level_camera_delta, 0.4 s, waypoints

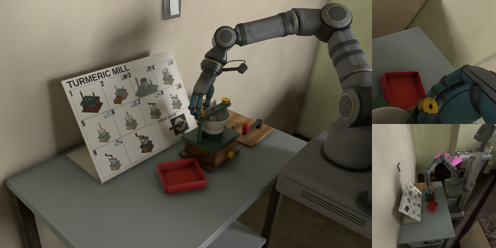R 67 461 868, 1 100 0, -62 1 -79, 19, tips 13 24 104, 18 55 105, 3 55 105. Base. Camera 640, 2 50 86, 100 -5 0

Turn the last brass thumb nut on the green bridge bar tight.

R500501499500607500485t502519494i499488497m500496499 B500500500
